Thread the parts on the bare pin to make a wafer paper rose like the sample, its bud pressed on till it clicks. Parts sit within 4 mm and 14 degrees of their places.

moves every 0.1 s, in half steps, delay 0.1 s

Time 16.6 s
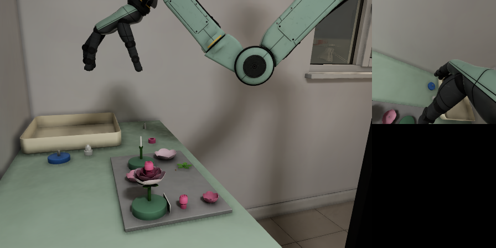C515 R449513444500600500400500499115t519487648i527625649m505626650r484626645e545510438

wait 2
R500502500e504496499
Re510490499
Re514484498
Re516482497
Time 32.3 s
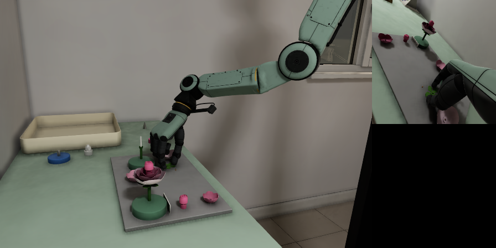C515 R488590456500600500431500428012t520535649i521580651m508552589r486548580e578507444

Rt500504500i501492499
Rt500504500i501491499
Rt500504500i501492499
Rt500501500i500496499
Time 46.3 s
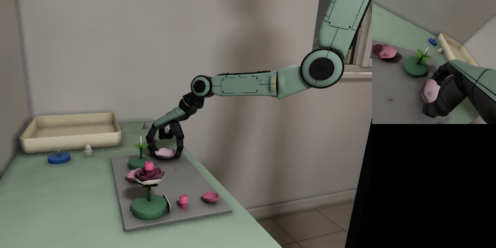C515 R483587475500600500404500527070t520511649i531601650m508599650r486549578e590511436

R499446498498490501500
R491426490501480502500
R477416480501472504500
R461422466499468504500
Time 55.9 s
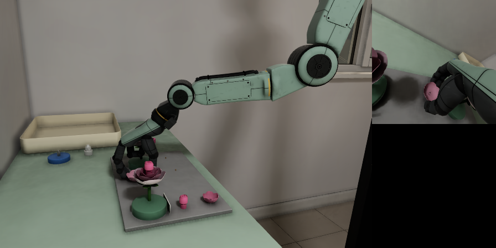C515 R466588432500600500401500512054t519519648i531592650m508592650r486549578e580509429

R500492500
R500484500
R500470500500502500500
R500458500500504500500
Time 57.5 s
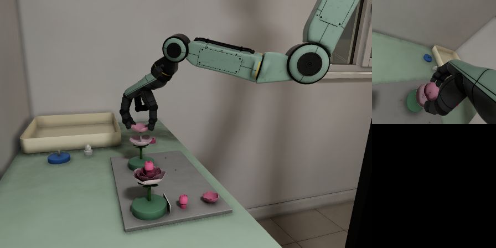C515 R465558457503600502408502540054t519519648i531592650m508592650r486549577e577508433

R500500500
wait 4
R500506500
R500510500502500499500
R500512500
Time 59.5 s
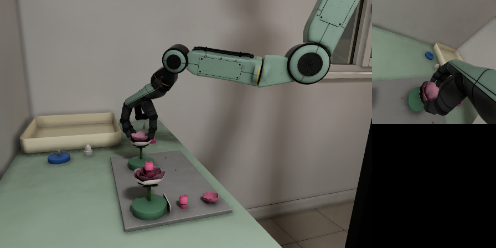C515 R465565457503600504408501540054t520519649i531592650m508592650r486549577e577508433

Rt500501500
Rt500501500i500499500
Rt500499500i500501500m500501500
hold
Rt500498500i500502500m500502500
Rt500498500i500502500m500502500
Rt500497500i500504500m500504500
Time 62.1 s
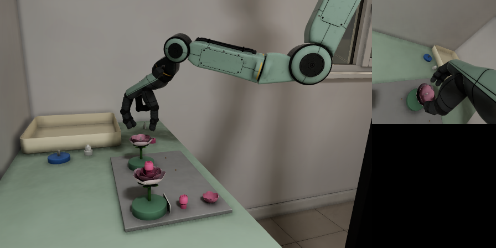C515 R466557456503600504409501541056t520519649i531593650m508593650r486549579e578508433

R563508438500510500500t500504500i500495500m500495500
R566526435500512500500
R566536435498512501500
R566536435498514501500t500509499i499495499m500495499r500500498
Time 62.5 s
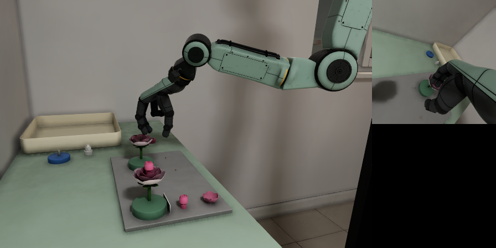C515 R480560442502600503413500549046t520523649i531588650m508588650r486549579e592511429

R566536435498514501500t500502500i500499500m499500500r500500501
R566536435498514501500i500501500m500501500r500500501
R567538437496514499500
R567536437496514501500
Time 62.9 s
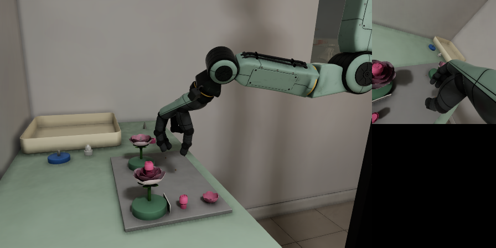C515 R497569426501600501419500559043t520525649i531587650m508587650r486549580e608513428

R566536435498512501500
R564536435498510499500
R560534441498510499500
R554530449498508499500
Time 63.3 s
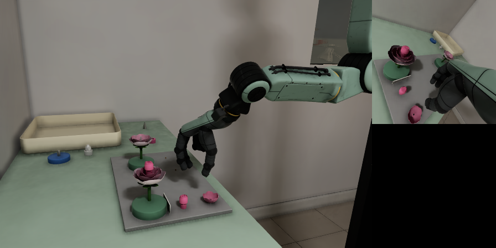C515 R510575414500600501424499566043t520525649i531588650m508588650r486549580e614512431

R540522459
R528516473
R513508486
hold
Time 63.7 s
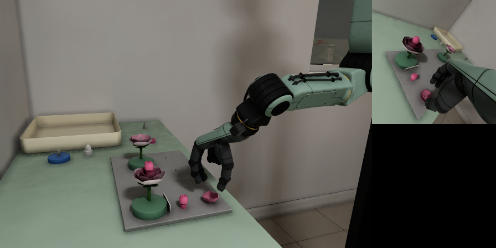C515 R518580406500600500426500568043t520525649i531588650m508588650r486549580e616512433

hold
hold
R500500500500500500500
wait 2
R500512500
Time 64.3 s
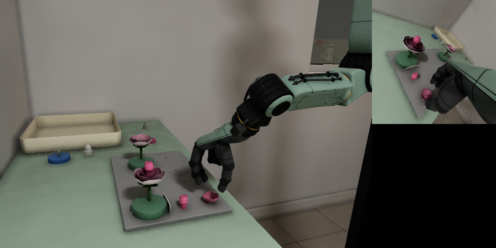C515 R518580406500600500426500567043t520525649i531588650m508588650r486549580e616512433

R500522500
R499528498
R499528498
R500524500
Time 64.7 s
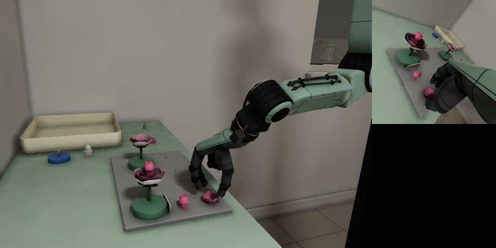C515 R518584406500600500426500567043t520525649i531588650m508588650r486549580e615512433

R500518500
R500510500
hold
hold
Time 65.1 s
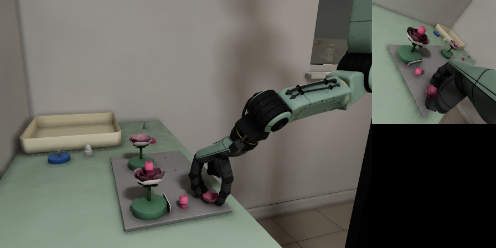C515 R518588406500600500426500567043t520525649i531588650m508588650r486549580e615512432

Rt500501500i500498500m500498500
Rt500505500i500495500m500495500
hold
Rt500504500i500495500m500495500
Rt500499500i500498500m500499500
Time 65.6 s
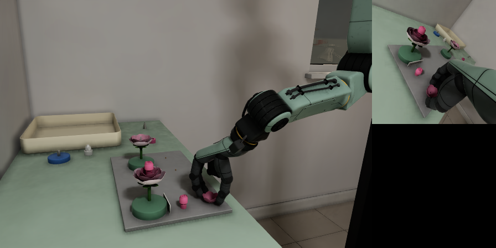C515 R518588406500600500426500567036t520528649i531583650m508584650r486549580e615512433

Rt500501500i500500499r500500499
Ri500501500
Rr500500498
hold
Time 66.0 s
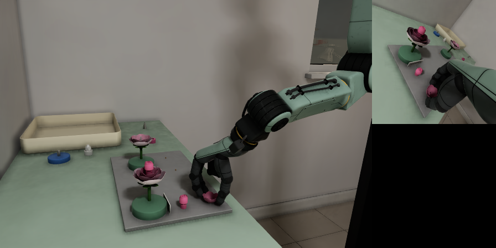C515 R518588406500600500426500567037t520527649i531583650m508584650r486549579e615512433

hold
R500490500
R499480502500502500500
R484476515500504500500
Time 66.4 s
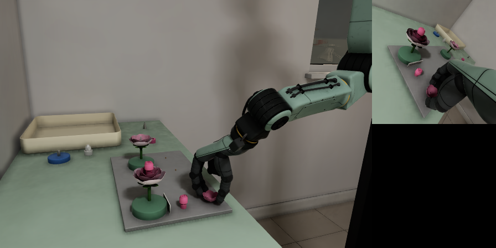C515 R518586406500600500427500568037t520528649i531583650m508584650r486549578e615512433

R466474533500508500500
R450468550500514500500
R437464562502520499500
R430462568502524501500
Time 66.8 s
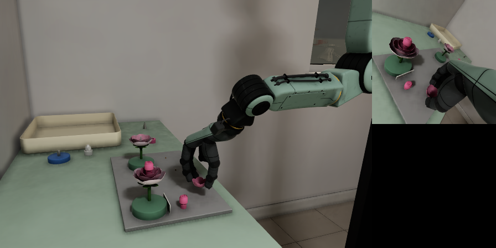C515 R509580414500600499432501573037t520528649i531583650m508584650r486549578e612512430

R428460569502528501500
R429458571504532501500
R429458571504532501500
R428458569504532499500
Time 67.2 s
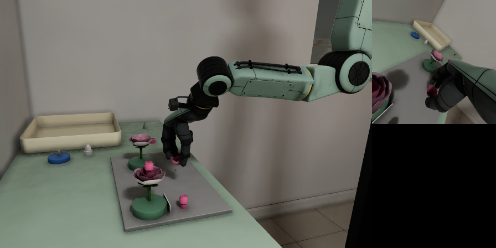C515 R493571430500600500450500587037t520528649i531583650m508584650r486549578e599512426

R428458569502532499500
R426460569502530501500
R428460569504526501500
R434464565504522499500
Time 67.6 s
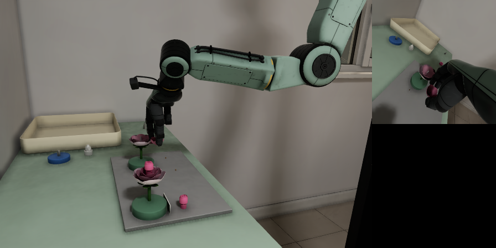C515 R478563445500600501471499596037t520528649i531583650m508584650r486549578e579508425

R439472562502518499500
R455488544501510502500
R471502529501504502500
R487506514
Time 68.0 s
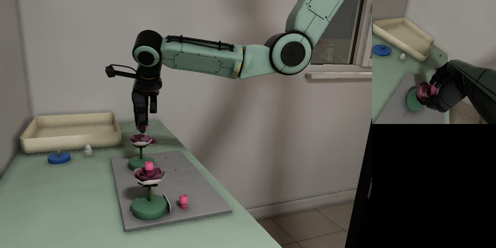C515 R466559456501600501482499598037t520528649i531583650m508584650r486549578e562502427

hold
hold
hold
hold
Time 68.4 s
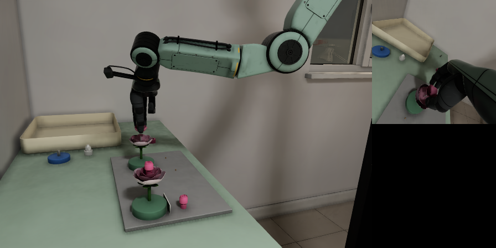C515 R465559458501600502482498598037t520528649i531583650m508584650r486549578e560501428

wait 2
R499504498
R499508496501498498500
R499510498
R499510498
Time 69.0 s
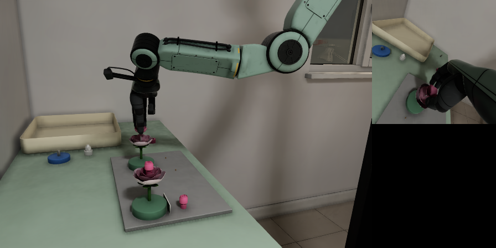C515 R465560457501600502481498598037t520528649i531583650m508584650r486549578e560501428

R500510500
R500510500
R500510500
R500510500
